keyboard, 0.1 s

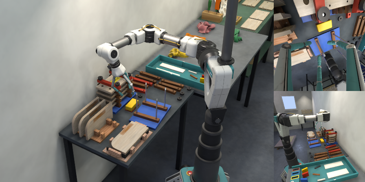R -53 1247 1787, 33 94 5, 91 -34 24, 68, tips 0 -40 200, 35 20 199, -36 20 199. Base. Camera 1437, 0 57 82, 100 0 0

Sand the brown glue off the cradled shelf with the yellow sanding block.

> d3 f5 w16 q6 j3
